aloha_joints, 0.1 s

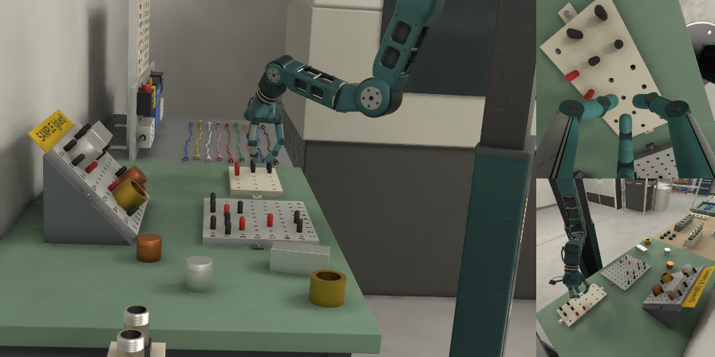R joints 9 11 94 -17 -68 -153, 496 -92 79, 0 1 -100, -83 56 0, 23, tips 0 -20 152, 17 10 152, -17 10 152. Torso joints 811. Base. Camera -238 1686 499, 36 -90 -24, -92 -38 6
[0.150, 0.189, 1.638, -0.300, -1.195, -2.669, 0.16, 0.000, -0.020, 0.152, 0.017, 0.010, 0.152, -0.017, 0.010, 0.152, 0.811, 0.000, 0.000, 0.000]

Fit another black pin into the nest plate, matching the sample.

[0.276, 0.221, 1.579, -0.240, -1.136, -2.773, 0.16, 0.000, -0.020, 0.152, 0.017, 0.010, 0.152, -0.017, 0.010, 0.152, 0.811, 0.000, 0.000, 0.000]
